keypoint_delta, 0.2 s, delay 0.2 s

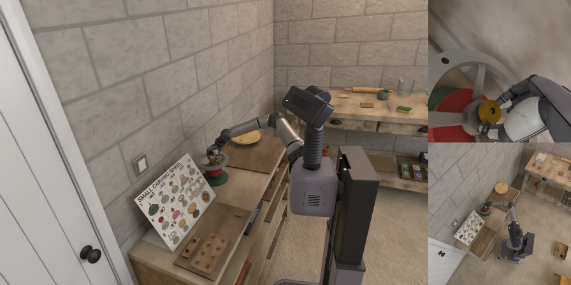R -101 838 1363, -4 100 -2, -89 -2 45, 19, tips 14 17 104, 12 61 106, 5 37 59, -8 35 52. Base. Camera 976, -5 47 88, 99 11 0

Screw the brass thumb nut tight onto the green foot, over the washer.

R500500500489499505510500495t483509500i517491500m500500500r500500499 B500500500
